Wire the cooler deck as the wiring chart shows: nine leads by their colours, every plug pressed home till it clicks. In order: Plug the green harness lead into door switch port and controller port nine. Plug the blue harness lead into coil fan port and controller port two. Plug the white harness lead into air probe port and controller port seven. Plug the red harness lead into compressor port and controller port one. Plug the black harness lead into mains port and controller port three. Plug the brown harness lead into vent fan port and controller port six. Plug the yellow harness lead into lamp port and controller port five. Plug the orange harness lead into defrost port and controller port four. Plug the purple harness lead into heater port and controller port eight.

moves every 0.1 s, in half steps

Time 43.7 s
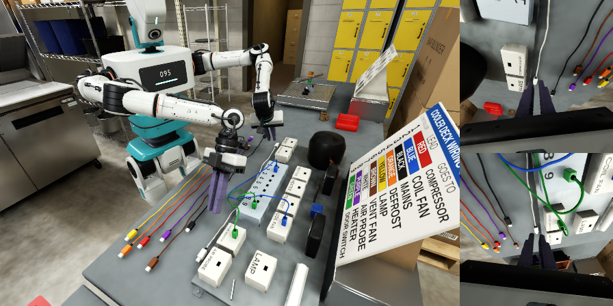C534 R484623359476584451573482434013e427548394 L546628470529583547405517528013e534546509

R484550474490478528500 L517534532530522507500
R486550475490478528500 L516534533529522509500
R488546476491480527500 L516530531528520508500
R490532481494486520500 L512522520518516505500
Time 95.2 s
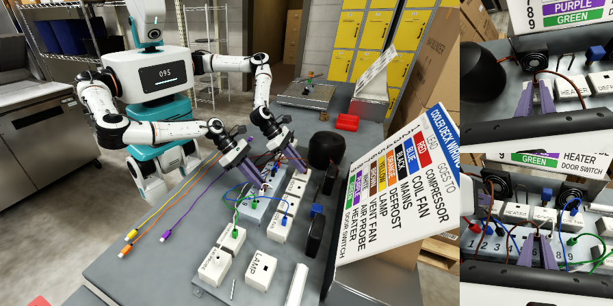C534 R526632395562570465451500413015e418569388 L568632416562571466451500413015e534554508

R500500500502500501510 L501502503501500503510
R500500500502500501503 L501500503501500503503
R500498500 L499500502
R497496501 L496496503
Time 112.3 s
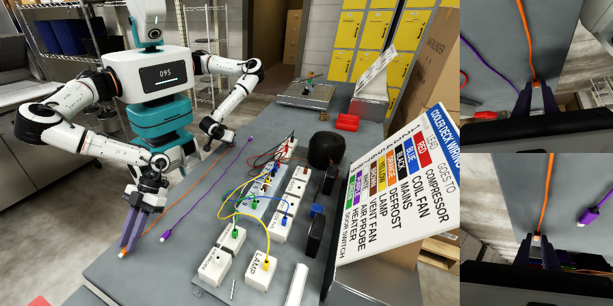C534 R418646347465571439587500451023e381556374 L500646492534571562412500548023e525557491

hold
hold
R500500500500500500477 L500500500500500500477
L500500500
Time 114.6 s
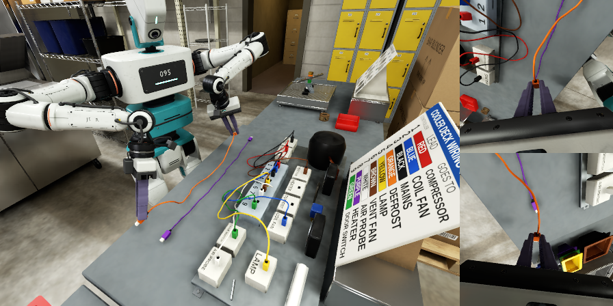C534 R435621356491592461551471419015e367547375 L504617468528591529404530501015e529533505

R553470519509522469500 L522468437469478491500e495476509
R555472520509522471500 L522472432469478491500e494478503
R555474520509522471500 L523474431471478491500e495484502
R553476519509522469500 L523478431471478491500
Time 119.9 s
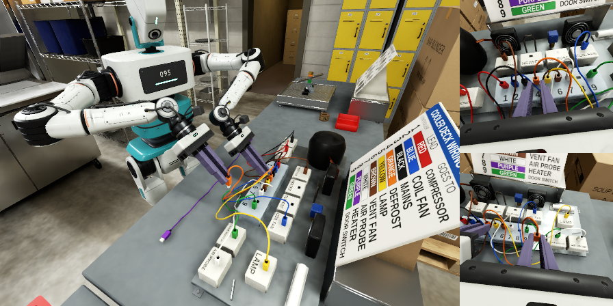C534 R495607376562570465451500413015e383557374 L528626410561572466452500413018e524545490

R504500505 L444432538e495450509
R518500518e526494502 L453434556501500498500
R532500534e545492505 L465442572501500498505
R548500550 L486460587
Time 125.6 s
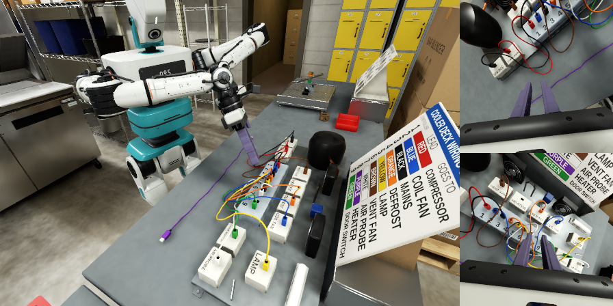C534 R516601393536589471490473404023e421546389 L515612468536593495418529451023e533527529

R428460517491478534500e487452502 L491510538529522509500
R422470511492478532500e481458497 L491514538531522509500
R419480505491478531500 L494514537531520509500
R417494500491476531500 L497516537531520509500
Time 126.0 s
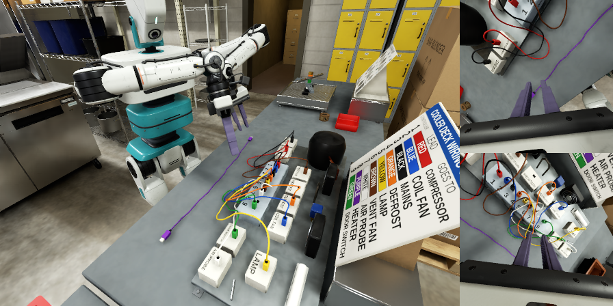C534 R502595395522593470510467406023e417537388 L514615475531595509410532469023e534528528

R416504492491478534500 L497518537530522511500
R416512488491478534500 L499520533528522510500
R418518484492478532500 L501524532529522509500
R420526481492478532500 L505526530531522509500
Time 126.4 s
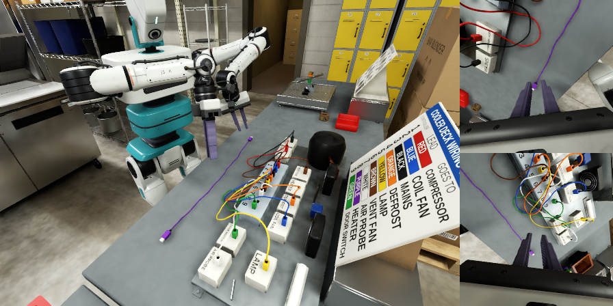C534 R482598392504594465537467413023e411536385 L513620483526592528404529495023e534531525

R422530477490478533500 L507528526531522509500
R427536476491478531500 L510530523529522509500
R431540473492478532500e482504491 L510532523529522509500
R436546471492478532500 L511532522529522509500e495520461
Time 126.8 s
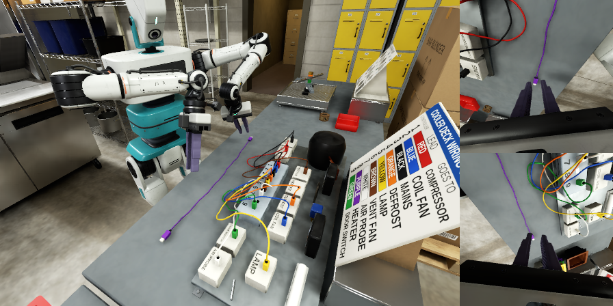C534 R466606386488590458558472424023e407538383 L515627489526586544404520517023e534536518

R444552469491478531500 L511532522531522509500e494520459
R453560464491478531500 L513530523531522509500
R461564462491478531500 L513530523528522510500
R470566462491478529500 L511528522527520509500
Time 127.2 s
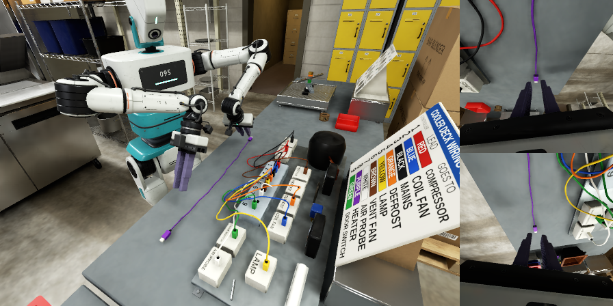C534 R456620379476583449575483437023e407542382 L518633493528576558407507536023e533541509

R476568460491478529500 L510524521523518508500
R477568458491478529500 L506516514516514504500
R478562459491480527500 L503508506508508502500
R483546468492484520500 L501504503504502502500
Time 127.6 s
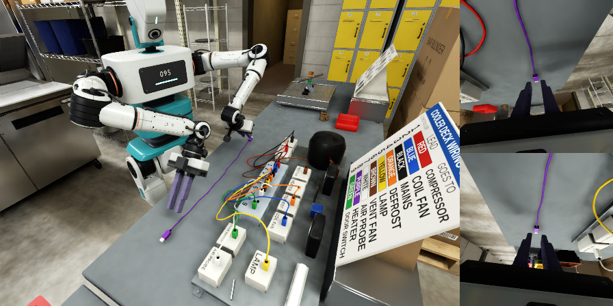C534 R452632371468574441586495449023e411550383 L519636496531571563410500544023e532545505

R489530478495490513500
R494514490499494506500
hold
hold
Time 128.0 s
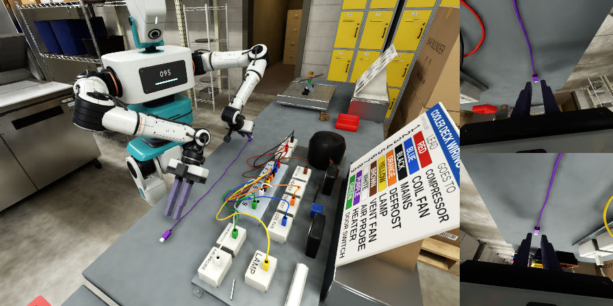C534 R450636368467571438588500453023e412553383 L519636496531571564410499544023e532546505

hold
R499502493 L505502507
R493506483 L510506516
R484518469 L516516531
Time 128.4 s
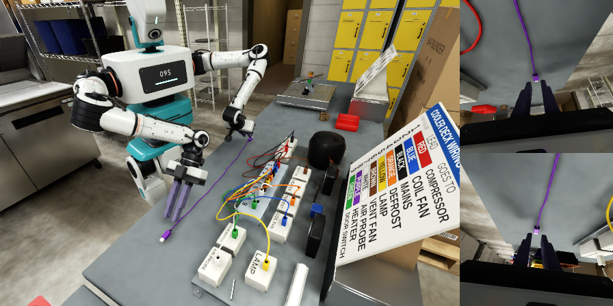C534 R449637365467571438588500453023e411553382 L521637499531571564410500544023e533546507

R480528460e482506491 L520524540
R483536468 L518532534
R490536484 L510536519
R495530493 L504530509
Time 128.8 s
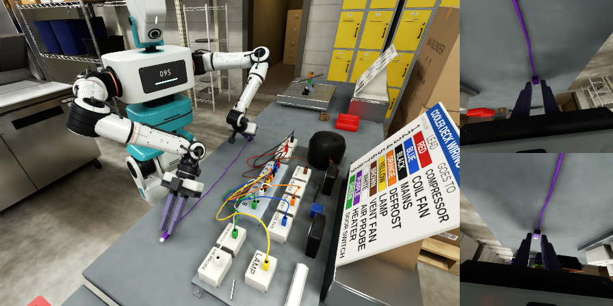C534 R446645360467571438588500453023e408555381 L524644505531571564410499544023e535549511

R499518497 L502518501
R500508500 L500510500
hold
hold
R502500501500500500477 L498498499500500500477
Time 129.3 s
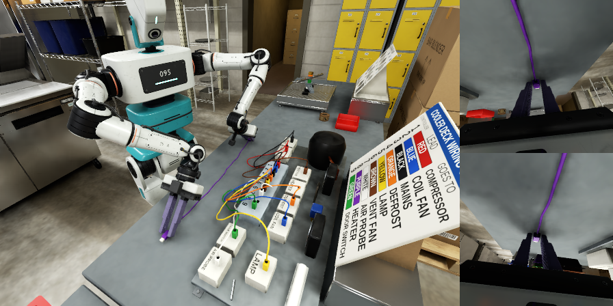C534 R446646359467571438588500453023e409557381 L524646505531571564410499544023e535551511

hold
R500500500 L500500500
hold
hold
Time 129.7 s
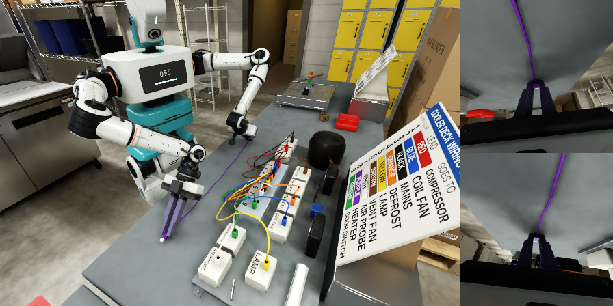C534 R446646359467571438588500453015e409557381 L524646505531571564410499544015e535551511

hold
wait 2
R502496501501502498500 L499494497498498499500
R501488503501504494500 L498484495495496497500
R503470506503510486500 L497460489487490495500e502462522
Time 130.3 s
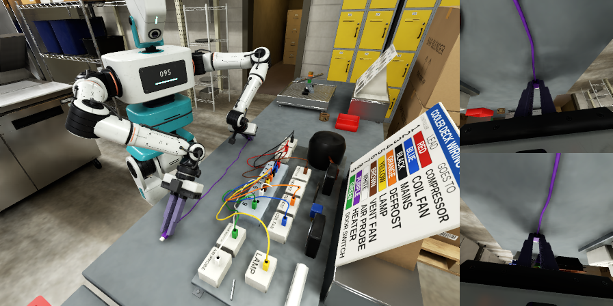C534 R446645360468572439588498452015e408556381 L524645504530571563409501542015e535549511

R506452510507516479500 L496440482479484493500
R511442514509520473500 L494430468473480491500
R517438515509522471500e463462490 L494430456472478490500
R525442517509524471500e476468494 L496436442472478490500
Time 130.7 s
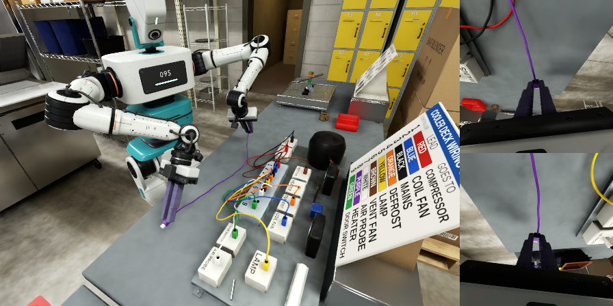C534 R448633362475581447578485440015e400549378 L523630497527581552405514528015e535538520

R532446521510524472500e479474496 L499444432471478491500
R538450522510522472500 L501452424471478491500
R543456525509522471500 L499458423471478491500
R546458524509522471500 L500462419470478489500
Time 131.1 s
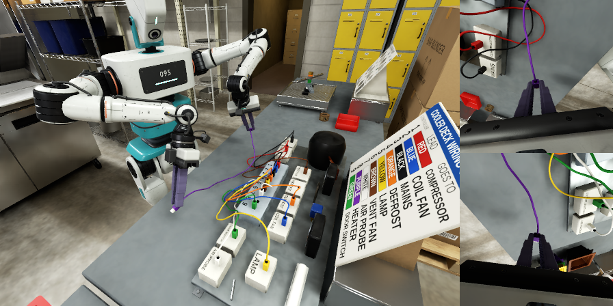C534 R458621368487589457560473424015e396545377 L522618480526590535403526505015e534532521

R548460525509522471500 L501464420470478489500
R550462526509522469500 L500468417469480491500
R551464529509522469500 L501470415469478491500e488480480
R553468528509522469500 L502474413469478491500e486482475
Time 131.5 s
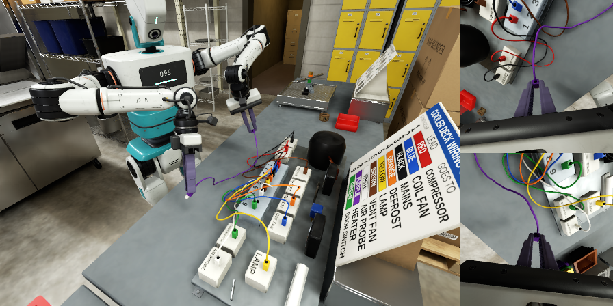C534 R469613374501594465539467414015e396543378 L523611461528594519407531482015e531528516

R553470528509522471500 L502478413469478491500e485486472
R556474527509522471500 L505482412470480489500
R558478528509522469500e512498504 L505486412470480489500
R559484529509522469500e510500503 L503492411469478491500
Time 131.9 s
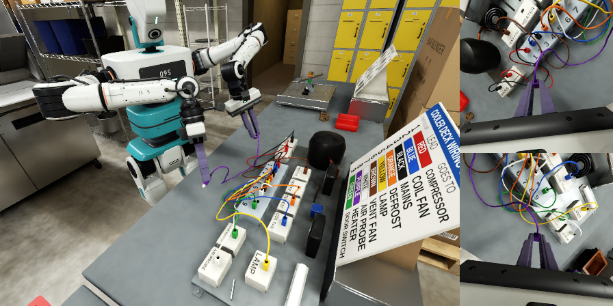C534 R481608380517594470516467407015e398542378 L523608442534594503414532460015e528526509

R560488531509522469500e510502503 L506496411467478490500
R560492531509522469500 L512500412467480490500
R561496530509522469500 L518502413469480491500
R563500526509522469500 L528502415469478491500
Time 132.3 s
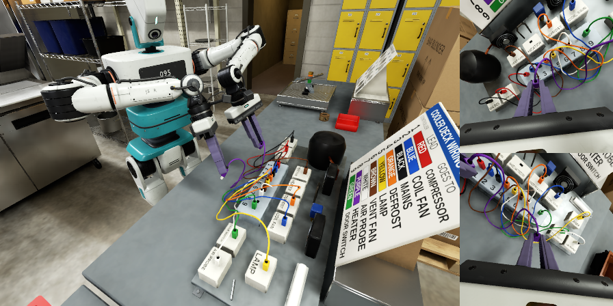C534 R492606386531591472495472404015e401544379 L526607425540591489423527442015e525527501

R564500520509522469500 L539502421470478489500
R565500514509522471500 L552502430468478488500e491512477
R565500505507520470500 L561504439467480490500e497514485
R563506492508522468500 L571508447467480490500e503522490
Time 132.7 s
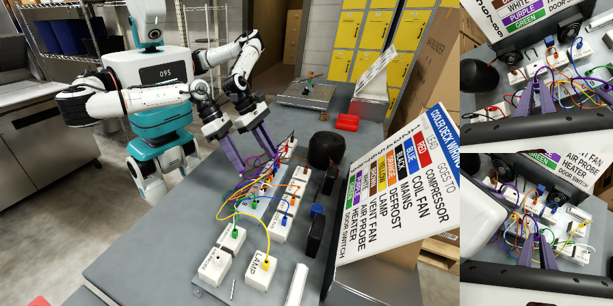C534 R508606388547583470471483406015e406548381 L538608408551582475437515423015e523531495

R557514482509522469500 L576514454470478489500e503528490
R541530481509522469500 L572526461472480490500e504534488
R527546487507520470500 L567540467473482491500
R513558493505516478500 L550558477481488493500
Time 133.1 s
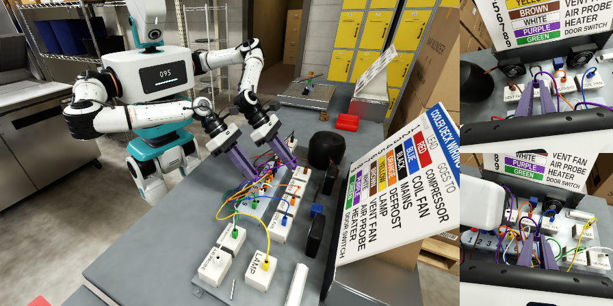C534 R517614385559573467454497411015e407557380 L552615399560573467450502413015e523538492

R504564497503510486500 L532568485491494495500
R498556499502504492500 L523558491
R498544499e499518502 L516538495498500499500
R500524500e504504502 L511518497
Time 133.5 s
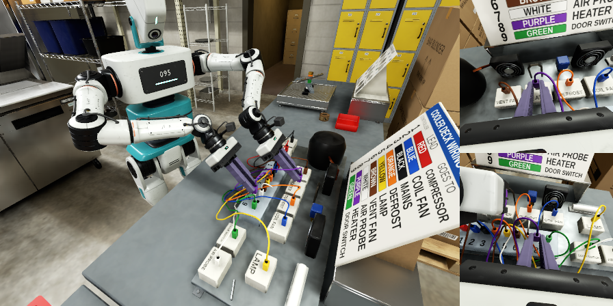C534 R517625385562571466451500413015e406565381 L557625397561571466451500413015e523547489

R501508503500500500500e504502502 L508506497
Re502502501
R498500499 L500500500
hold
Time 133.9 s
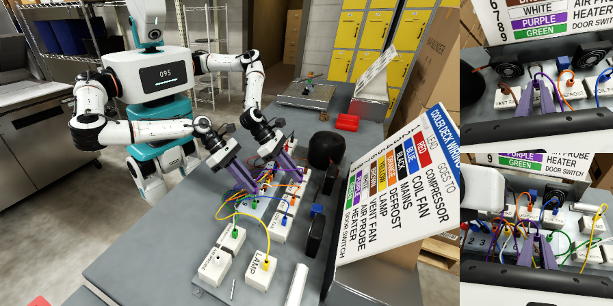C534 R517626385562571466451500413015e406566381 L557626397561571466451500413015e523548489

hold
R500504500
R500510500
R500514500
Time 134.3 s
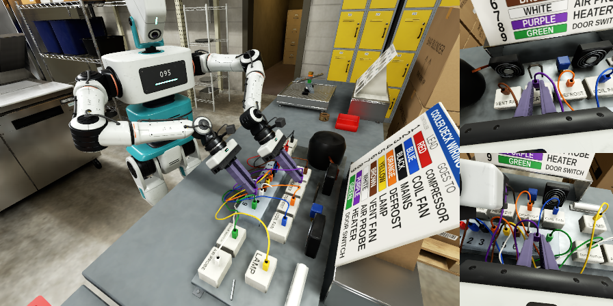C534 R517627385562571466451500413015e406566381 L557625397561571466451500413015e523548489

R501514498
R498510495
R496504491
R497500492
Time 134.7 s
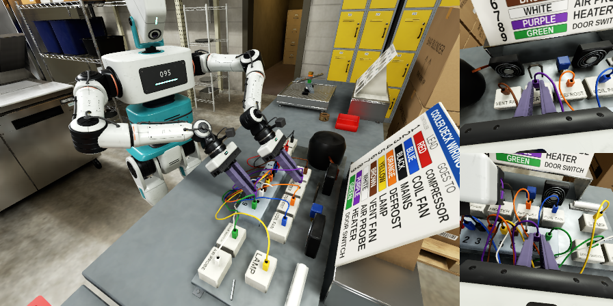C534 R516629383562571466451500413015e405567381 L557625397561571466451500413015e523548489

R503500495
R510500494
R514500491
R511500492
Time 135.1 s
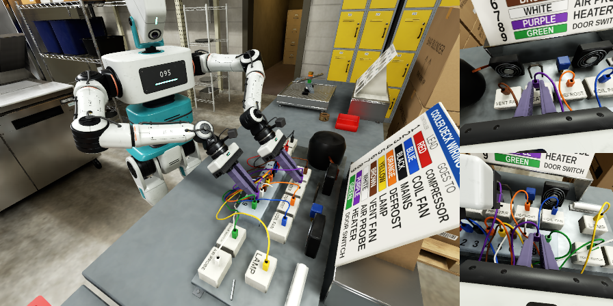C534 R518629382562571466451500413015e406567381 L557625397561571466451500413015e523548489

R509500496
hold
hold
hold
hold
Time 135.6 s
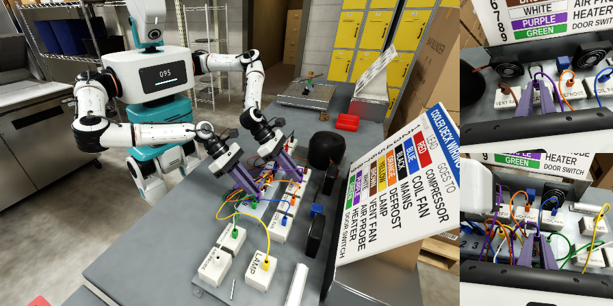C534 R519628382562571466451500413015e407567381 L557625397561571466451500413015e523548489

L501506498
R504502497 L501512498501500503500
L501518498
R504506497499502497500 L501520498e496508491
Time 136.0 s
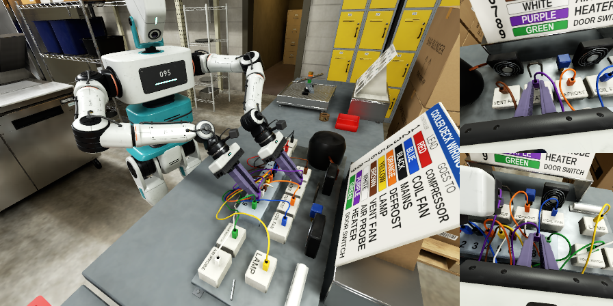C534 R519628382562571466451500413015e407567381 L557628397561572466451500413015e523550489

R504512497 L501522498e494506490
R501520498 L500522500
R503524499 L500526500
R503528499 L502532501
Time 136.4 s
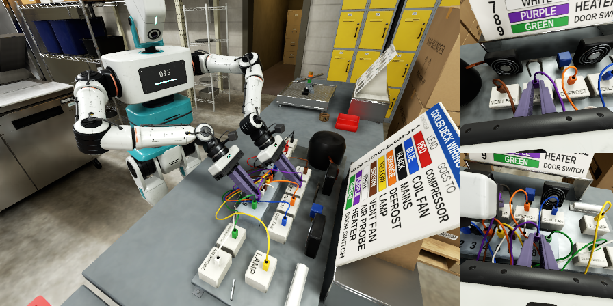C534 R519631382563569465451501413015e407569382 L557631397562571466451500413015e522551487

R503532499 L502532501
R504534497 L502532501
R504534497
L502526501504500505500
